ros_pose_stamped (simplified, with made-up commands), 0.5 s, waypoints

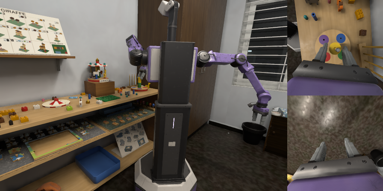R -15 -729 652, 0 0 -100, 100 7 0, 60. L 520 198 915, -23 41 -88, 87 50 0, 48. Base. Camera -1057 263 1120, 97 -7 -24, -6 -100 3
right_pose: {position: {x: -0.0150, y: -0.7288, z: 0.6522}, orientation: {x: 0.681, y: 0.732, z: 0.000, w: 0.002}}
right_gripper: {position: 0.0600}
left_pose: {position: {x: 0.5199, y: 0.1982, z: 0.9148}, orientation: {x: -0.487, y: -0.839, z: -0.123, w: 0.210}}
left_gripper: {position: 0.0483}
base: {forward: 0.0000, left: 0.0000, turn_left: 0.000}

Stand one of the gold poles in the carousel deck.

right_pose: {position: {x: -0.0153, y: -0.7290, z: 0.6520}, orientation: {x: 0.681, y: 0.732, z: 0.000, w: 0.002}}
left_pose: {position: {x: 0.5486, y: 0.2243, z: 1.0239}, orientation: {x: -0.485, y: -0.855, z: -0.091, w: 0.161}}
